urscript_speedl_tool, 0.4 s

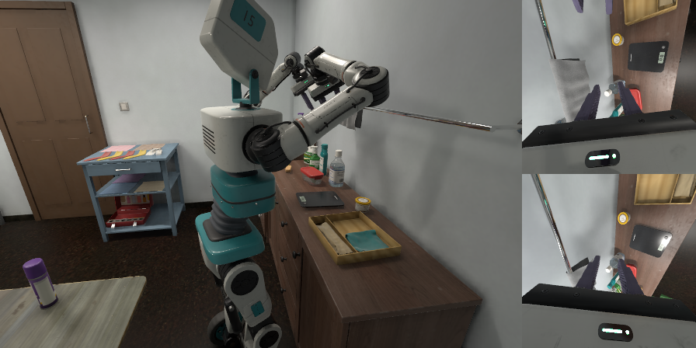R 317 128 1050, 48 81 35, -86 50 2, 43. L 278 127 1211, 53 85 3, -83 52 -18, 43. Base. Camera 588, -1 35 94, 100 2 0

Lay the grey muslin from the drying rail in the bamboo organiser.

speedl(in_tool([-0.030, -0.035, -0.010, -0.03, -0.04, -0.07]), a=5) # right
rq_move(169) # right
speedl(in_tool([-0.018, -0.043, -0.019, 0.00, -0.03, 0.04]), a=5) # left
rq_move(170) # left
set_base([0.000, 0.000, 0.000])
